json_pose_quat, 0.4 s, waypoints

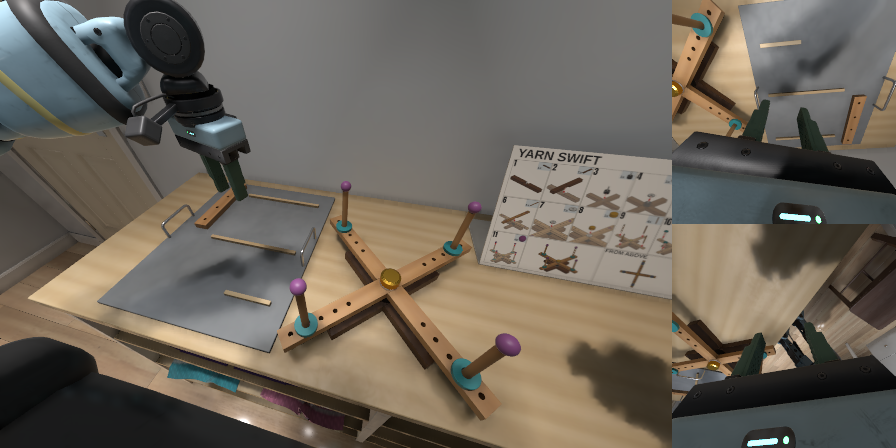R 393 -393 230, -16 18 -97, -73 -68 0, 56. L 481 282 262, 2 -1 -100, 31 95 0, 40. Base. Head 14 43. Camera 198 20 488, 71 17 -68, 24 -97 0
{"right": {"position": [0.393, -0.393, 0.230], "rotation": [0.049, -0.910, 0.398, 0.110], "gripper": 0.056}, "left": {"position": [0.481, 0.282, 0.262], "rotation": [0.010, 0.159, 0.987, -0.002], "gripper": 0.040}, "base": [0.000, 0.000, 0.000], "head": [0.240, 0.748]}

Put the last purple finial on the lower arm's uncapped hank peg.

{"right": {"position": [0.393, -0.393, 0.231]}, "left": {"position": [0.485, 0.294, 0.261], "rotation": [0.002, 0.151, 0.989, 0.002]}, "head": [0.237, 0.746]}
